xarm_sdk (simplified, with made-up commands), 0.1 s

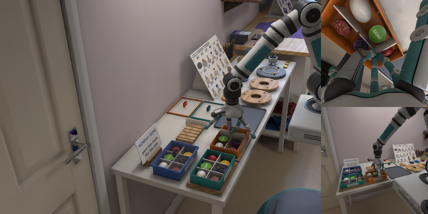R 411 214 77, -2 -3 -100, -1 -100 4, 6, tips 0 -6 146, 113 -37 129, 7 11 146, -8 11 146, -113 -37 129. Base. Camera -2 1631 988, 43 -77 -47, -89 -46 -6
arm.set_servo_cartesian([410.9, 213.9, 77.3, 178.0, 1.0, -0.8])
arm.set_gripper_position(30)
arm.move_thumb(0.0, -5.8, 145.5)
arm.move_index(112.5, -36.7, 129.1)
arm.move_middle(6.9, 11.2, 146.0)
arm.move_ring(-7.8, 11.1, 146.1)
arm.move_little(-112.6, -36.6, 129.2)
base.move(0.0, 0.0, 0.0)

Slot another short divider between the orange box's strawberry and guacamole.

arm.set_servo_cartesian([410.6, 213.9, 92.5, 183.4, 0.1, -0.7])
arm.set_gripper_position(42)
arm.move_thumb(0.0, -6.8, 144.5)
arm.move_index(112.5, -36.7, 129.2)
arm.move_middle(8.9, 12.2, 145.0)
arm.move_ring(-8.8, 12.1, 145.1)
arm.move_little(-112.1, -36.9, 129.6)
